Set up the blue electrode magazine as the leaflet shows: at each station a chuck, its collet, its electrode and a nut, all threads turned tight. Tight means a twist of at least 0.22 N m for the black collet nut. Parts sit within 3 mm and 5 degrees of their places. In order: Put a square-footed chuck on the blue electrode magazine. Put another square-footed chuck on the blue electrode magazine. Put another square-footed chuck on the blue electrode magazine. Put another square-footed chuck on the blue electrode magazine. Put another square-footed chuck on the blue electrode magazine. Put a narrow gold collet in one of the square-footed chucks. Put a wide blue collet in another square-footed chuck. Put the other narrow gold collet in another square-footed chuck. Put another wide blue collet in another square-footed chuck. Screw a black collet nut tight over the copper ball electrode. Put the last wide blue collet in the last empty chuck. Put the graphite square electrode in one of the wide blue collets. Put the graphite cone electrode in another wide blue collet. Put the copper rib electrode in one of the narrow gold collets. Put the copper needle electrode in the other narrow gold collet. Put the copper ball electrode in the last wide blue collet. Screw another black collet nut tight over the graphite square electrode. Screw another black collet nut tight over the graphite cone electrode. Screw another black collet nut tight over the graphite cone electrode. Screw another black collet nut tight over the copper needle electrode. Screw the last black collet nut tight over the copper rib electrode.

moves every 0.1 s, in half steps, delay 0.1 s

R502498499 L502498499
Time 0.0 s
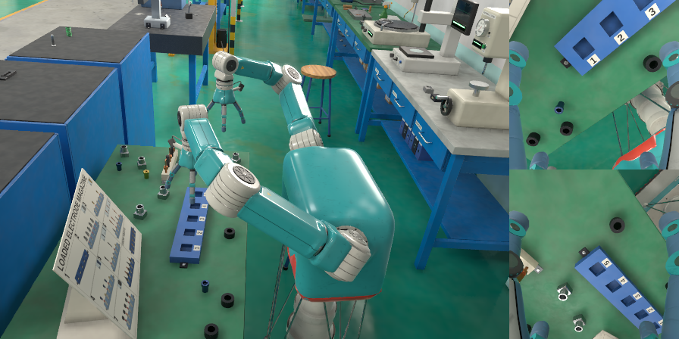C531 R484661612500600500507500400126t500427623i572500623m500572623r428500623e542633648 L469670511501600499492501600126t500573623i573500623m500427623r427500623e499627446

R502492499 L502492499
R502480499e493496505 L503480501e496492501
R503464501e489484506 L503462501e496480500
R503454501e491472505 L503450501e498468501
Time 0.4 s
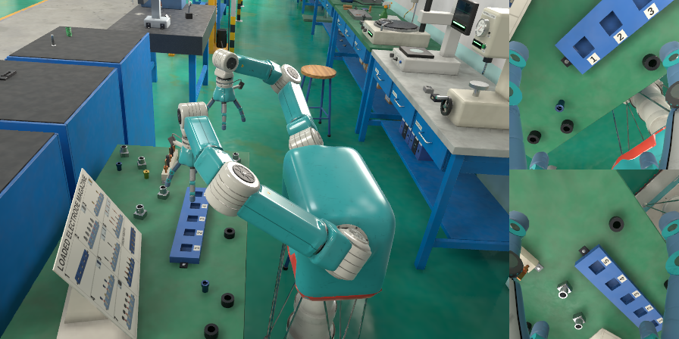C531 R485658611500600500507500400126t500427623i572500623m500572623r428500623e541632648 L469667511501600499492501600126t500573623i573500623m500427623r427500623e499627446

R502444499e490466502 L502444499e500464504
R502446499e492464501 L502446499e501464504
R502452499e494466502 L502452499e501464502
R502456499e494468502 L502458499e500466500
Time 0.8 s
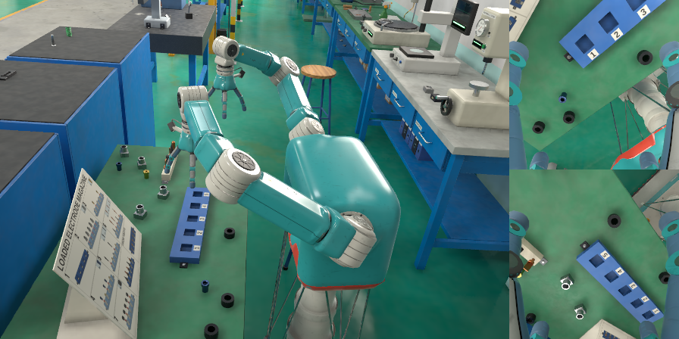C531 R485647612500600500507500400126t500427623i572500623m500572623r428500623e539625649 L469656511501600499492501600126t500573623i573500623m500427623r427500623e499619447

R500458500e494468502 L500460500e498468501
R500458500e494468502 L501458502e499466503
R500462500e495470504 L501460502e498466501
R502474499e495480504 L502474499e495476498
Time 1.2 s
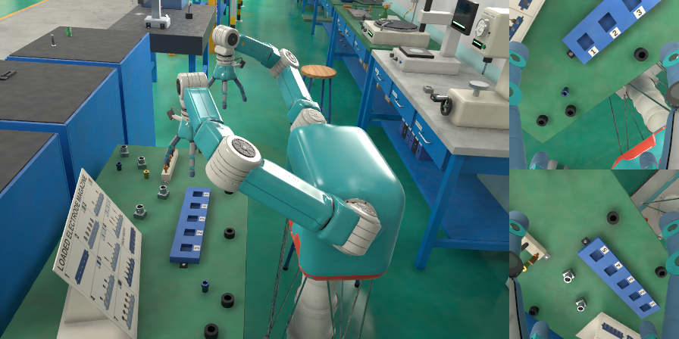C531 R484639612500600500507500400126t500427623i572500623m500572623r428500623e537618649 L469647511501600499492501600126t500573623i573500623m500427623r427500623e499611447

Re495496504 Le495492498
hold
hold
hold
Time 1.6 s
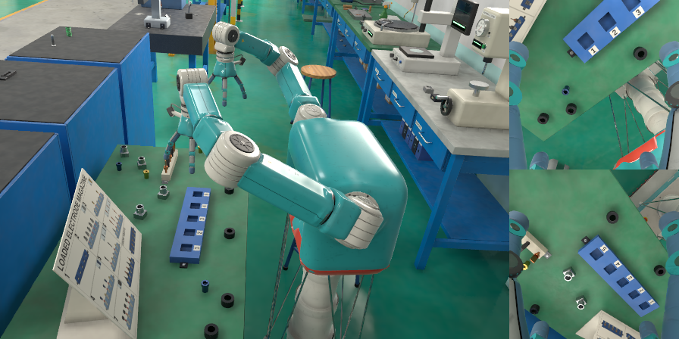C531 R484637612500600500507500400126t500427623i572500623m500572623r428500623e536616650 L469645511501600499492501600126t500573623i573500623m500427623r427500623e498609447

hold
R507524519500480500500t500506500i494500500m500494500r506500500 L493516477500486500500t500494500i494500500m500506500r506500500
R510554539498458501500t500512500i488500500m500488500r512500500 L485540450500472500500t500488500i488500500m500512500r512500500
R516578554498442501500 L479560427500460500500t500488500i488500500m500512500r512500500
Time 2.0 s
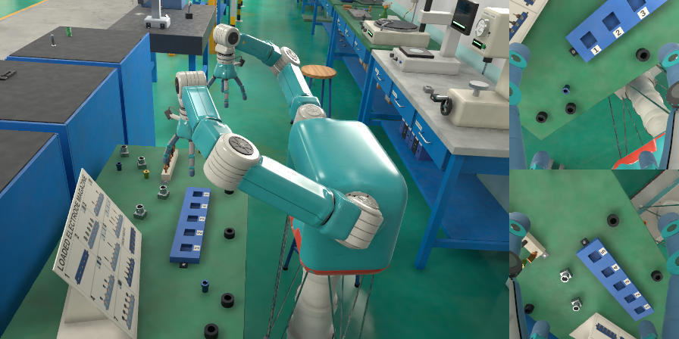C531 R485641614500600500517500401125t500431624i569500624m500569624r431500624e538616650 L468648507501600499485501599126t500570623i569500624m500431624r431500624e498609445

R520592563500432500500t500509499i490500499m500490499r510500499 L474570414500450500500t500490500i489500500m500511500r511500500
R522598569500426500500t500506500i490500500m500490500r510500500 L472576408500446500500t500494500i489500500m500511500r511500500
R519600568501424502500t500506500i489500500m500489500r511500500 L472578408500446500500t500495500i489500500m500511500r511500500
R519602568499422503500t500506500i488500500m500488500r512500500 L471578406501446502500t500495500i489500500m500511500r511500500
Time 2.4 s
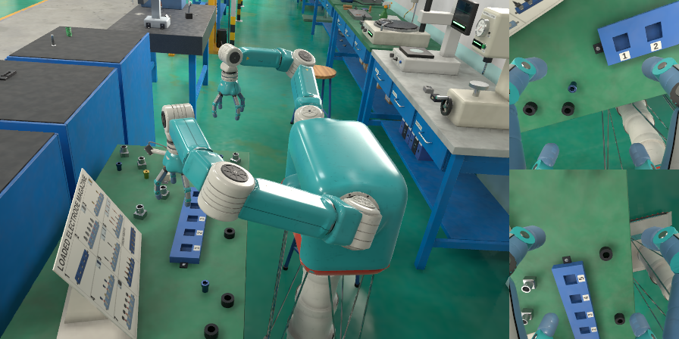C531 R489661628500600500563499422100t500442623i556500623m500556623r444500623e554618654 L462664489501600499450501587099t500557624i555500624m500445624r445500624e496616428

R520600569499422503500t500506500i489500500m500489500r511500500e545504500 L473576406501446502500t500494500i489500500m500511500r511500500
R520600569501424502500t500507500i489500500m500489500r511500500 L473576407500448500500t500493500i489500500m500511500r511500500
R520600569501424502500t500508500i488500500m500488500r512500500 L472578408500448500500t500492500i488500500m500512500r512500500
R520602569501424502500t500508500i488500500m500488500r512500500 L470578409500448500500t500491500i488500500m500512500r512500500
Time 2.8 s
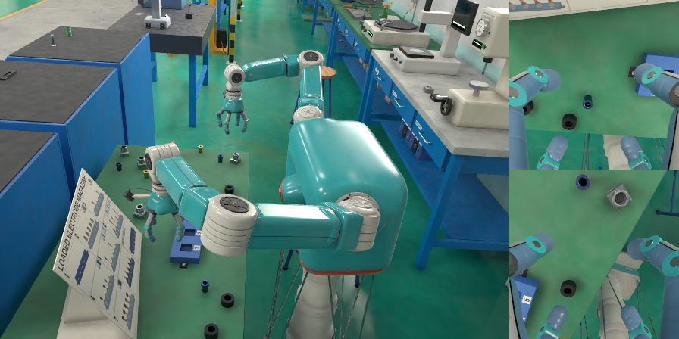C531 R493684643500600500595500469079t500450623i543500623m500543623r457500623e563619654 L456682469500600500420500560079t500550624i543500624m500457624r457500624e499625412

R519600566501428502500t500509500i488500500m500488500r512500500 L472578410500448500500t500491500i488500500m500512500r512500500
R515592552501442502500t500511500i495500500m500495500r505500500 L477578423500456500500t500490500i494500500m500506500r506500500
R512576536501460502500t500512500i494500500m500494500r506500500 L482574441500466500500t500488500i494500500m500506500r506500500
R505548519501478502500t500512500i496500500m500496500r504500500 L489552466501480502500t500488500
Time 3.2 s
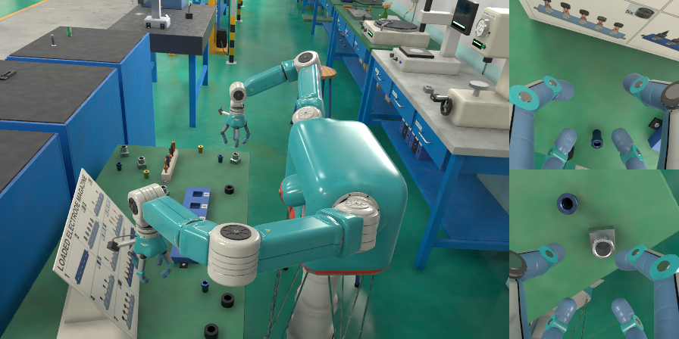C531 R497705656500600500599500515057t500462623i532500623m500532623r468500623e562620654 L450699451501600500404501529057t500539624i531500624m500469624r469500624e502634402

R502520506t500504499i491500498m500491498r509500498 L496526489t500492498i485500496m500515496r515500496
R502504499t500513495i477500491m500477491r523500491 L502512499t500497500i498500500m500502500r502500500
Rt500503499i495500499m500495499r505500499 L503508503t500498500i501500500m500499500
Rt500511497i488500496m500489496r511500496 Lr495500501
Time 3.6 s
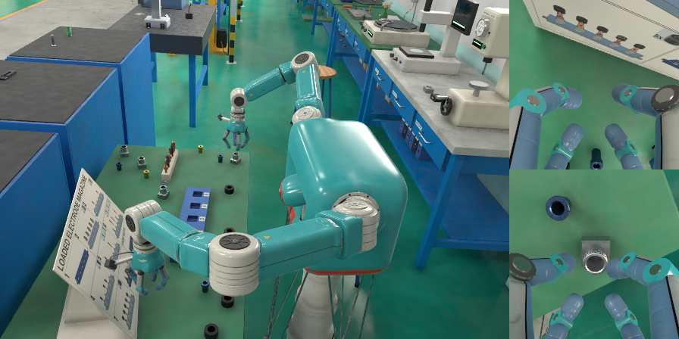C531 R497710657500600500598500522030t500474621i518500620m500518620r482500620e560621654 L449706448500600500403500523039t500529623i523500622m500477622r477500622e502638400

Rt500497502i512500504m500512504r488500504
Rt500497502 L502498499
hold
hold
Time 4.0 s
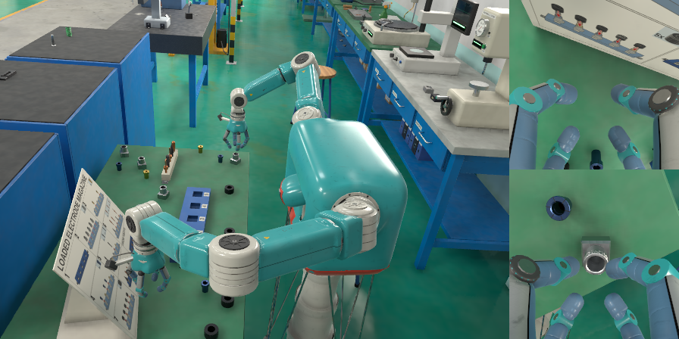C531 R497710657500600500598500522037t500474622i524500622m500524622r476500622e560621654 L449706448500600500403500523042t500528623i528500623m500472623r473500623e502638400

hold
L502494499
R503496501
hold
R502496499
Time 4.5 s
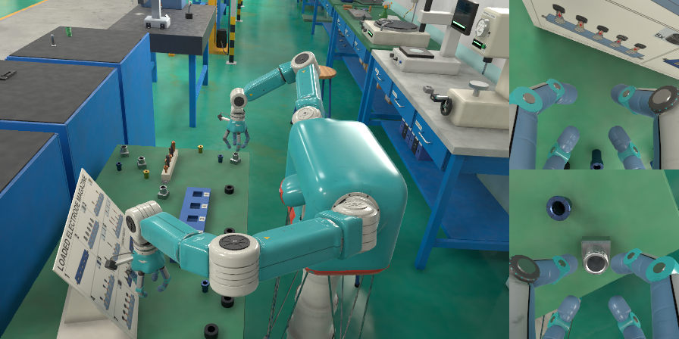C531 R497710657500600500598500521041t500473623i527500623m500527623r473500623e560621654 L449706448500600500403500523043t500528623i528500623m500472623r473500623e502638400

hold
hold
R501520502
R501540504
R503544503 L501498502
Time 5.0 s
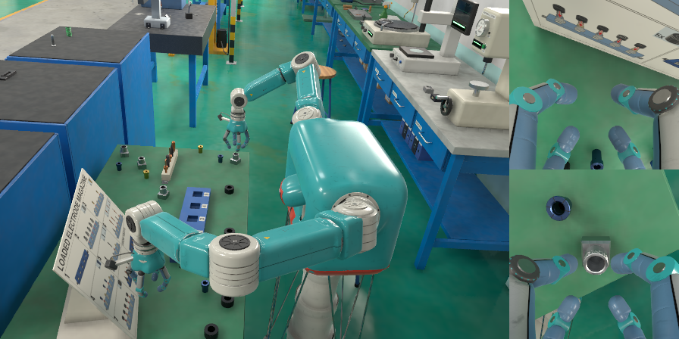C531 R497711657499600500598501521041t500473623i527500623m500527623r473500623e559621655 L449706448500600500403500523043t500528623i528500623m500472623r473500623e502638400

R503536501
R503524501
R502512499
R502504499
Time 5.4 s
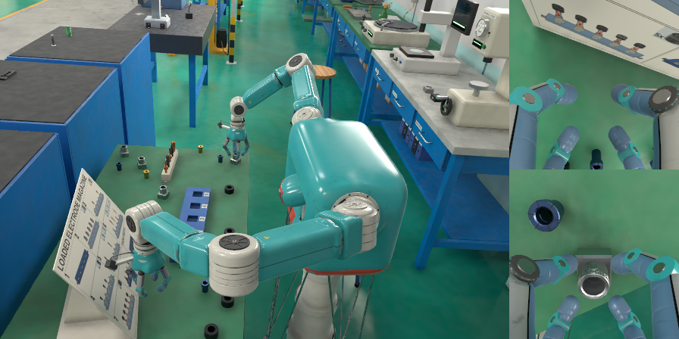C531 R497720658500600500598500522041t500473623i527500623m500527623r473500623e555623655 L449706448500600500403500523043t500528623i528500623m500472623r473500623e502638400

hold
hold
R500498500t500504500i496500500m500496500r504500500
R500500500t500512500i489500500m500489500r511500500
R500500500i489500500m500489500r511500500
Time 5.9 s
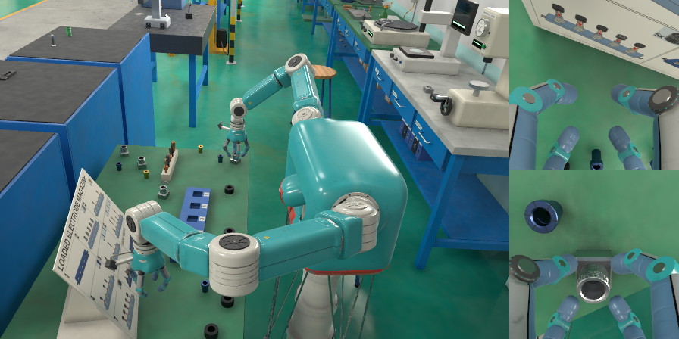C531 R497721658500600500598500522040t500473623i527500623m500527623r473500623e555623655 L449706448500600500403500523043t500528623i528500623m500472623r473500623e502638400

Rt500507500i493500500m500493500r507500500
Rt500508496i487500494m500487494r513500494
R503494501t500518489i474500484m500474484r526500484
R503484501t500526481i465500472m500464472r535500472
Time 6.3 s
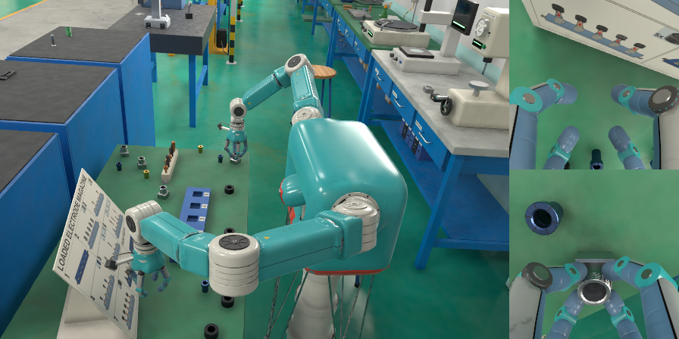C531 R497721658500600500598500522022t500483623i518500623m500518623r482500623e554623655 L449706448500600500403500523043t500528623i528500623m500472623r473500623e502638400

R499464496t500526481i465500471m500464470r536500470 L502496499
R490436474500496500500t500527479i463500468m500462467r537500468
R483416449500490500500t500525482i465500472m500464471r535500472
R474424420500486500500t500526481i464500470m500463469r536500470
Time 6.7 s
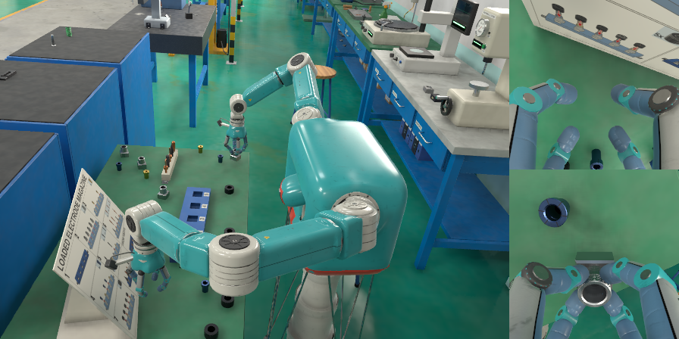C531 R496714656500600500597500523018t500485621i516500621m500517622r484500621e557622655 L449706448500600500403500523043t500528623i528500623m500472623r473500623e502638400

R466448399499484498500t500527480i463500468m500462467r538500468
R461472386499480498500m500462466
R459488381500478500500
R459496376500480500500
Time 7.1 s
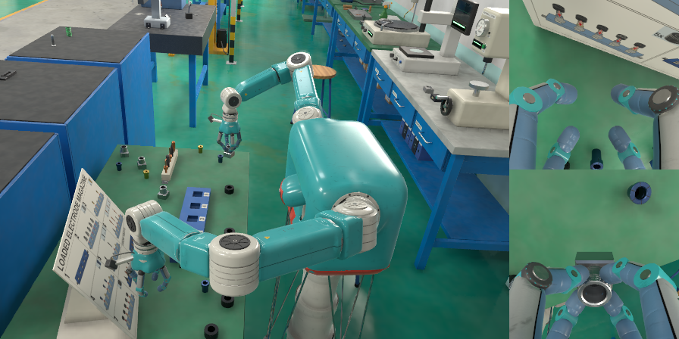C531 R489703635500600500594500534018t500485621i516500621m500517622r484500621e553622655 L449706448500600500403500523043t500528623i528500623m500472623r473500623e502638400

R459496376500480500500e403520486
R458496379500478500500
R458496379498478501500
R460498378498480501500
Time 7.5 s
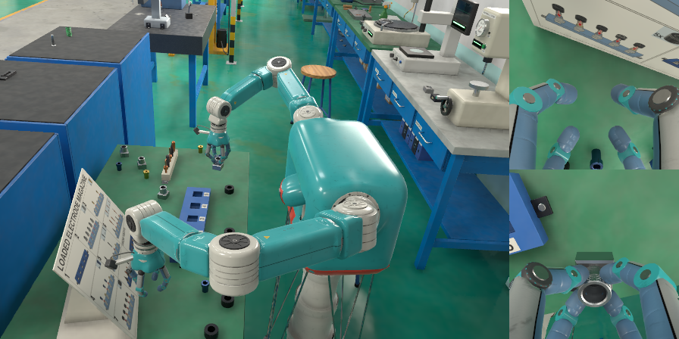C531 R479703609500600500587500549018t500485621i516500621m500517622r484500621e532627652 L449706448500600500403500523043t500528623i528500623m500472623r473500623e502638400

R459496376500480500500e389518439
R460502378500480500500e394518429
R460512383498480501500e405522425
R468526403498484501500
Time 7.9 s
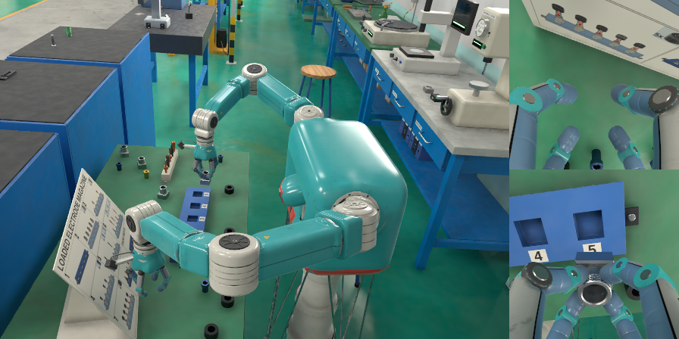C531 R469704582501600500579499562018t500485621i516500621m500517622r484500621e509631640 L449706448500600500403500523043t500528623i528500623m500472623r473500623e502638400

R477536429501488502500
R490530463
R498516490498498501500
R503504501
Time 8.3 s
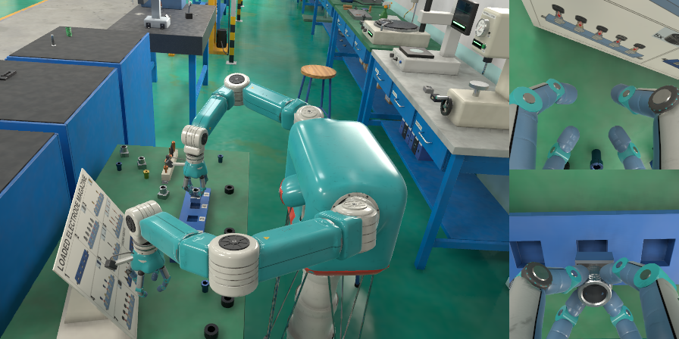C531 R464711566500600501573499569018t500485621i516500621m500517622r484500621e496637627 L449706448500600500403500523043t500528623i528500623m500472623r473500623e502638400

hold
hold
hold
R503500501
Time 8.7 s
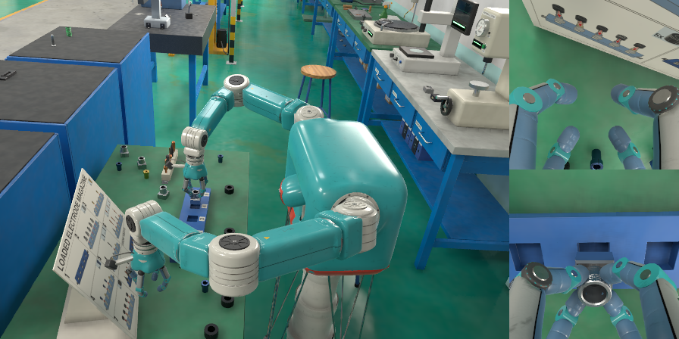C531 R464712566500600500573500569018t500485621i516500621m500517622r484500621e496638628 L449706448500600500403500523043t500528623i528500623m500472623r473500623e502638400

R502504499500498500500
R499506498
R499506498
R500506500
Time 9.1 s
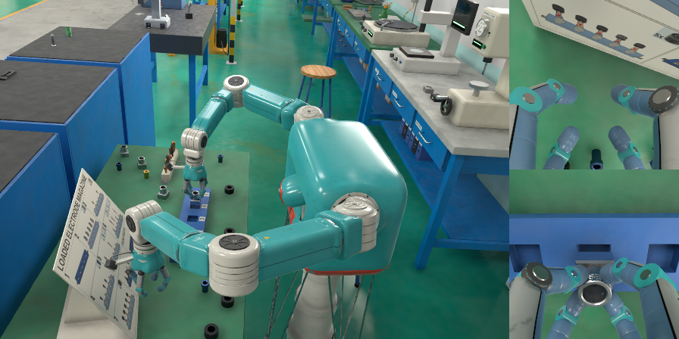C531 R463713566501600500572500569018t500485621i516500621m500517622r484500621e495639627 L449706448500600500403500523043t500528623i528500623m500472623r473500623e502638400

R502506499501498502500
R502506499
R502506499
R503506501
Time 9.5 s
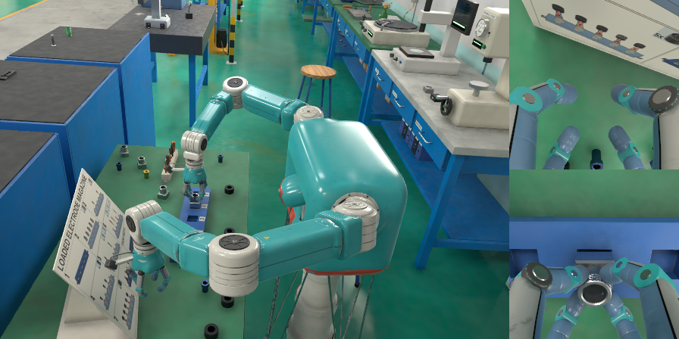C531 R463715566500600500571500570018t500485621i516500621m500517622r484500621e495640627 L449706448500600500403500523043t500528623i528500623m500472623r473500623e502638400

R503506501
R502506499
R502506499
R502506499
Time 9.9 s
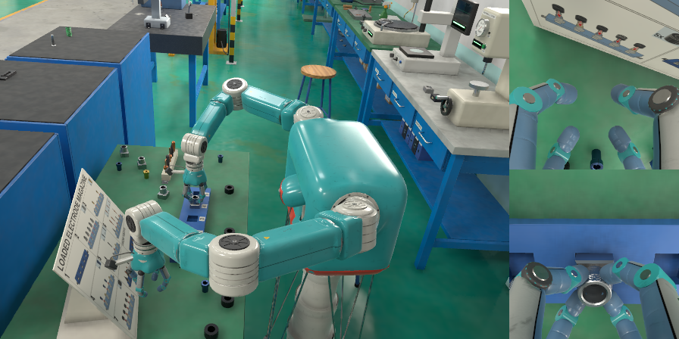C531 R463718566500600500571500570018t500485621i516500621m500517622r484500621e495641627 L449706448500600500403500523043t500528623i528500623m500472623r473500623e502638400

R502504499
R503500501
R503498501
hold
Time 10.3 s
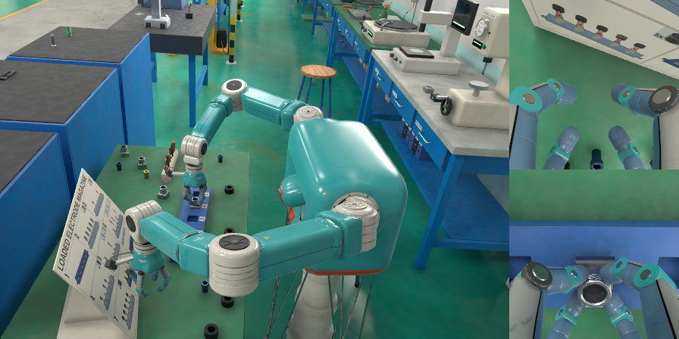C531 R463719566500600500571500570018t500485621i516500621m500516622r484500621e495642626 L449706448500600500403500523043t500528623i528500623m500472623r473500623e502638400

hold
R503500501500502500500t500515491i478500487m500477486r522500487
Rt500501500i499500500m500499500r501500500
Rt500499500i501500500m500501500r499500500
R502496499t500498500i502500500m500502500r498500500
R502472499t500497500i503500500m500503500r497500500
